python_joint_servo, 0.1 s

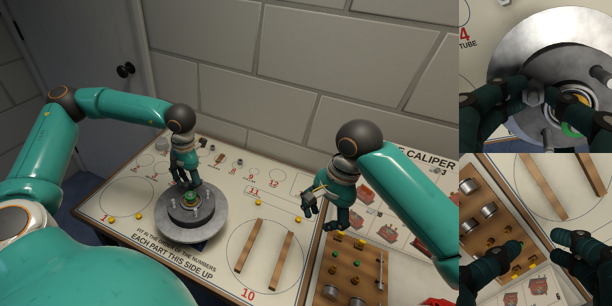R joints 106 86 -46 116 112 -109 5, 423 -267 211, 0 0 -100, 55 84 0, 28, tips 0 -23 145, 12 22 146, -12 22 146. L joints 121 62 -73 117 -75 92 -24, 428 102 131, 0 0 -100, -28 -96 0, 15, tips 0 16 145, 12 -16 146, -12 -16 146. Torso joints 373. Base. Camera 24 -195 710, 68 28 -67, 42 -91 5
right.servo_j([1.850, 1.494, -0.803, 2.026, 1.947, -1.907, 0.084])
right.gripper.move(0.028)
right.move_thumb(0.000, -0.023, 0.145)
right.move_index(0.012, 0.022, 0.146)
right.move_middle(-0.012, 0.022, 0.146)
left.servo_j([2.118, 1.086, -1.272, 2.044, -1.311, 1.599, -0.415])
left.gripper.move(0.015)
left.move_thumb(0.000, 0.016, 0.145)
left.move_index(0.012, -0.016, 0.146)
left.move_middle(-0.012, -0.016, 0.146)
torso.move(0.373)
base.move(0.000, 0.000, 0.000)

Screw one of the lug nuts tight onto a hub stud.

right.move_thumb(0.000, -0.022, 0.145)
left.servo_j([2.126, 1.087, -1.278, 2.039, -1.306, 1.598, -0.302])
left.gripper.move(0.020)
left.move_thumb(0.000, 0.018, 0.145)
left.move_index(0.012, -0.018, 0.146)
left.move_middle(-0.012, -0.018, 0.146)
